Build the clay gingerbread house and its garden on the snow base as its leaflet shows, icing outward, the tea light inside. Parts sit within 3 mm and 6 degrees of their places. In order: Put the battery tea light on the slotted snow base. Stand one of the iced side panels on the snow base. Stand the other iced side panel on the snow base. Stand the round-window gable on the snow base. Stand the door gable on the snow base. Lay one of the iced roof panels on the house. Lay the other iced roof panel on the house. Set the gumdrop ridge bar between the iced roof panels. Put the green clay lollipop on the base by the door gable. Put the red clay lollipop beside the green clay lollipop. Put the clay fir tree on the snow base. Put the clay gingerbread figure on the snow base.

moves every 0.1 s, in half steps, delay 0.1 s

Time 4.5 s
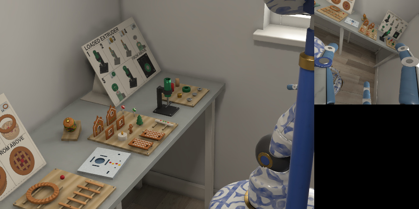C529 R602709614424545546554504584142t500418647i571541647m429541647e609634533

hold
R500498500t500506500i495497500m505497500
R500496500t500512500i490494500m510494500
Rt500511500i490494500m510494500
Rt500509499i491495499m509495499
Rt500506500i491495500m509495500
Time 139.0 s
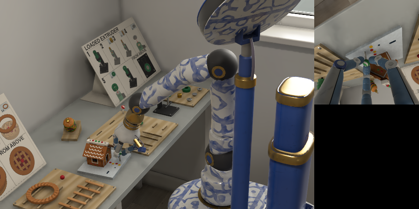C529 R456763643465590524407468484013t500485646i513507646m488507646e543662603

hold
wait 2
R502502499501500502500
R502506499502500503500t500506497i493496497m507495496
R502506499503500505500t500502499i498499499m503498499
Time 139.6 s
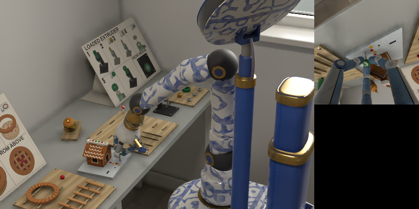C529 R456763643464590525407467483013t500485646i513507646m488507646e543662603

Rt500499500i501500500m499500500
Rt500499500i501500500m499501500
Rt500498500i501501500m499501500
Rt500498500i502501500m498501500
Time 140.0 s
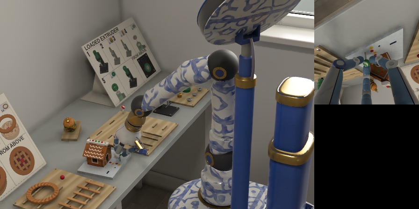C529 R456764643462589526408466483017t500483646i514508646m486508647e543662602

Rt500497500i502501500
Rt500498500i502501500m497502500
Ri502501500
hold
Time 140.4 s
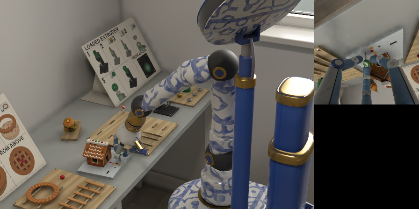C529 R457764643462589526408466483022t500481646i516509646m484509647e543662602

Rt500499500i501501500
hold
hold
R505490497
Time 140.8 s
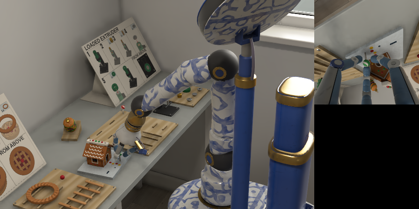C529 R457764643462589526408466483024t500480646i517510646m483510647e543662602

R508478497t500499501i501501500m499501500
R512462511503502501500
R512454533503504501500
R506466565503508501500
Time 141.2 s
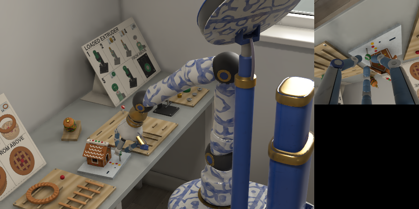C529 R458758644462589527408466484026t500479647i518511646m482511647e546663599

R501486594503510501500
R498498608503512501500
R497500611506514501500
R497502611506514501500
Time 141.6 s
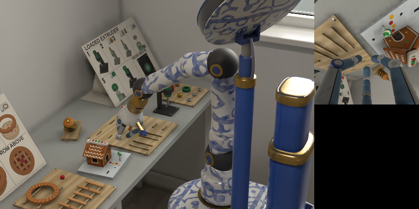C529 R459755661463588530407465489027t500479647i518511646m482511647e543662605

R499502610506512501500
R499502610507512503500
R497502611507512503500
R497502611507512503500
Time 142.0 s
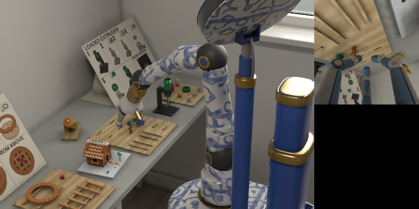C529 R458755688466586537407464497027t500479647i518511646m482511647e537663619

R497502611507514503500
R498502608505514504500
R498502608505512504500
R497504599507510503500
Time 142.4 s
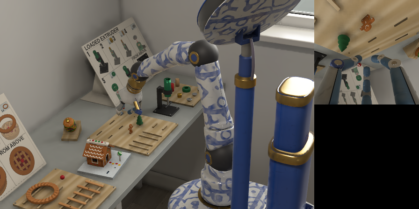C529 R457755712468585542408462505027t500479647i518511646m482511647e532666634

R495508581507508503500
R494512554
R492514529
R495508510503502501500
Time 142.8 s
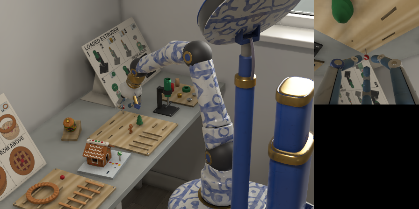C529 R456757727469583545408461508027t500479647i518511646m482511647e528671644

hold
R500500500
hold
hold
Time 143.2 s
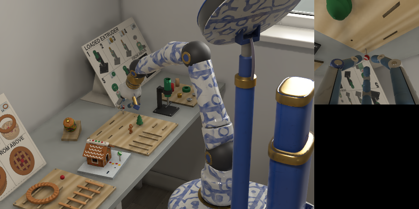C529 R456758728469583547409461509027t500479647i518511646m482511647e526672645

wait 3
R497504502497500502500
R495510508
R493518512497500502500
R493520512
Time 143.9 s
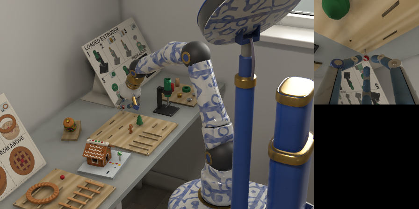C529 R455758728468583545409460509027t500479647i518511646m482511647e526673647

R493518512498500501500
R494512509
R498506504
hold
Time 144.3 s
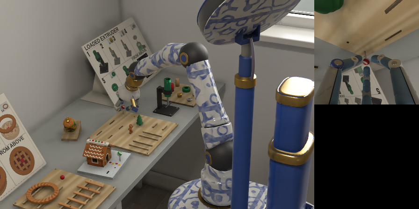C529 R454763731467584544409459510027t500479647i518511646m482511647e525675650

hold
R500500500t500504500i498499500m503498500
Rt500506500i496497500m505497500
Rt500506500
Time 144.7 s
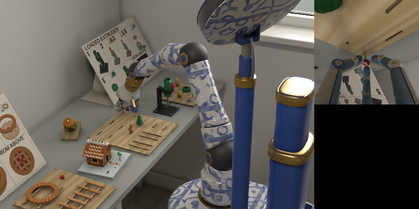C529 R454763731467584544409459510024t500481647i517510646m483510647e525675651

Rt500505500i496497500m505497500
Ri496498500
Rt500503498i497499498m503498498
Rt500506496i493496496m507495495
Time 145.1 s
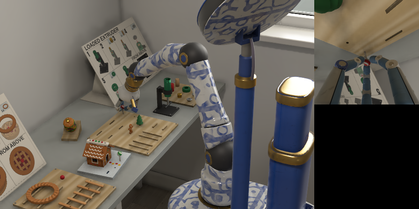C529 R454763731467584544409459510015t500485647i514508647m486508648e525675651

Rt500509495i490494494m511493493
hold
hold
R500490500i490494495m510494495
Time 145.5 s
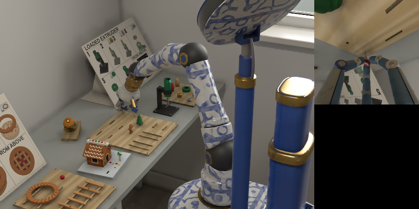C529 R454763731467584544409459510013t500487646i514508646m487507646e525675651

R499476498
R500456493
R500440481
R499432458500498500500
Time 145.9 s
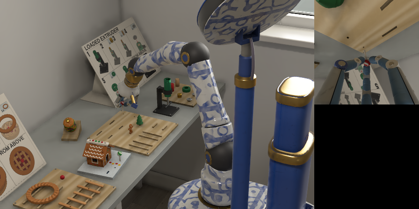C529 R454756730467583544409459510013t500487646i513508646m487507646e526674649

R499438435
R500460415500496500500
R499482401
R499494398500496500500
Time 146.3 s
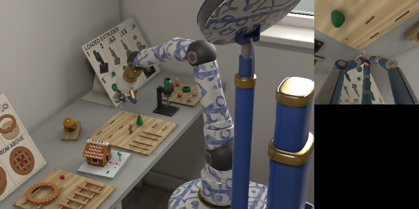C529 R454746714466583544409459507013t500487646i513508646m487507646e530668637

R500498396500496500500
R500500396500496500500
R499500394497496499500
R499500394497496499500
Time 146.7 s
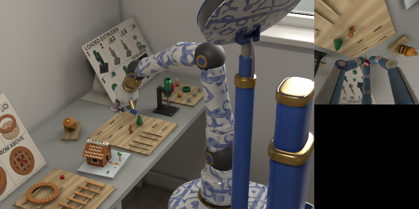C529 R454745692465583544409459505013t500487646i513508646m487507646e535663621

R499500394500496500500
R498500397500496500500
R498500397499496498500e526500443
R498500397499494498500
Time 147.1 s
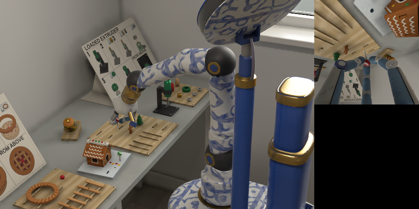C529 R454745669463582543409459502013t500487646i513508646m487507646e542662608

R497500395
R497502395498496501500
R498506397498496501500
R497522407500496500500m511495495
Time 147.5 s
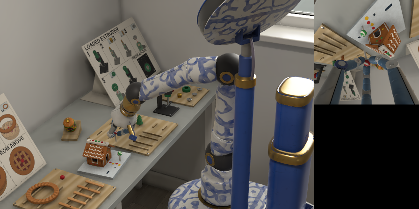C529 R454746647462582543409459499013t500487646i513508646m487507646e548663597

R498542423499496498500
R498552449497496499500
R501550471
R500540486e481498500
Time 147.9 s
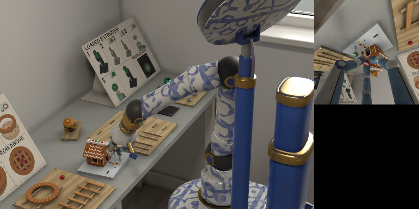C529 R454755633462582542409459497013t500487646i514508646m488508646e548664593

R498526494
R499512498
hold
R500500500
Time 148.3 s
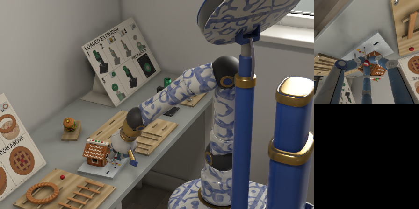C529 R454759631461582541409459497013t500487646i514508646m488508646e545664593

hold
hold
R500500500
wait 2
R499504503498500504500
R499510506494500509500
R500510504494500509500
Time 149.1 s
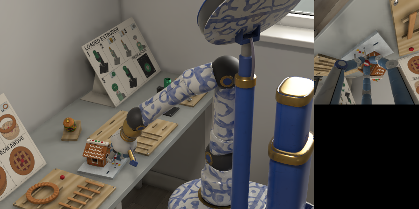C529 R453760631461582541409459497013t500487646i514508646m488508646e545664593

R501506502496500505500
R500504500
R498504501
R500504500
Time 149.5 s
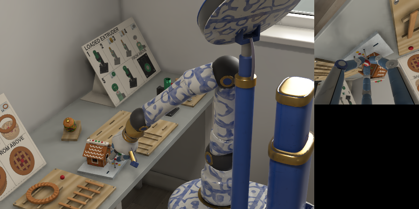C529 R453762632457582538411454499013t500487646i514507646m488508646e545664593

R500504500t500507497i489495494m510494494
R500504500
R500504500
R500502500
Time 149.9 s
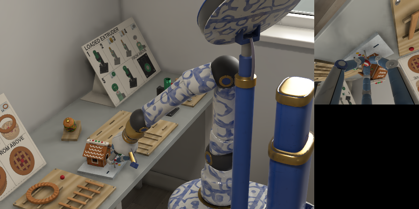C529 R453763632457582538411454499013t500486646i513508646m488507646e544664594

hold
hold
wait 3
R500502500499500498500
R498504501498500497500t500505498i492496496m508496496
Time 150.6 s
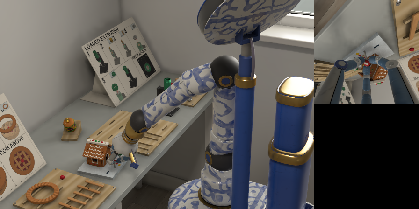C529 R453763632457582538411454499013t500486646i513508646m487507646e544664594

R498504501t500502499i497499499m503499499
R500504500499500498500t500499500i501500500m499500500
Rt500499500i501501500m499501500
Rt500498500i501501500m499501500
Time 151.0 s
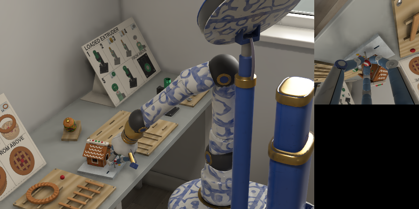C529 R453764632459583537410456499015t500486646i514508646m486508647e543663595

Rt500497500i502501500m498501500
Rt500497500i503501500m497501500
Rt500497500i502501500
hold
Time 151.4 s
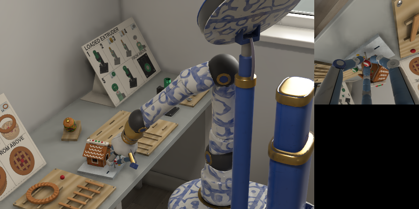C529 R453764632459583537410456499020t500482646i516509646m484509647e543663596

Rt500498500
hold
R500498500
R505492497
R509482492
R512464490
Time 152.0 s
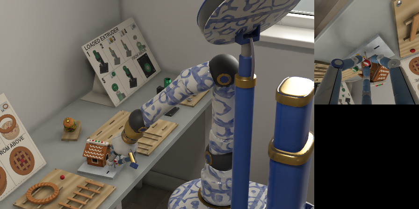C529 R453763632459583537410456499024t500480646i517510646m483510647e544663595

R513452487t500497500i503502500m497502500
R511458491t500492500i508505500m492505500
R503470498t500492500
R500486500
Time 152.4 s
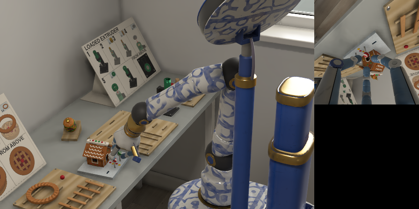C529 R456755629459583537410456499031t500476647i520512646m480512647e552664591

hold
hold
hold
hold
R500500507499500498500
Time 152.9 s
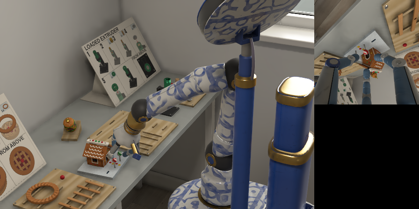C529 R456753629459583537410456499042t500471647i525515646m475515647e553665591

R500498522497500495500
R501496542493502493500e481494522
R504498562490502488500e472494530
R508498583486500485500e465492541
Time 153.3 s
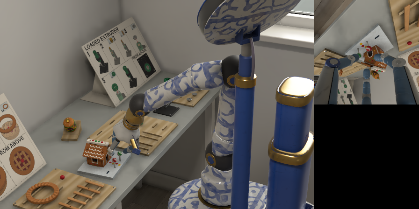C529 R456753636463586534408460501042t500471647i525515646m475515647e551664594

R514500600480498484500e462492555
R524500613477496486500e461494565
R534502623476494492500
R542504630476490496500
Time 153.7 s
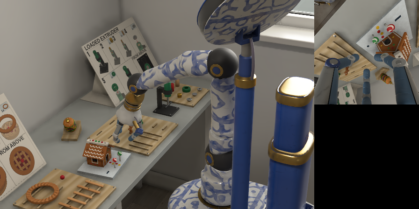C529 R460753658472594519405470505042t500471647i525515646m475515647e543662605

R549506630478488502500
R557506627482488509500
R563506617488488515500
R562504605494488516500
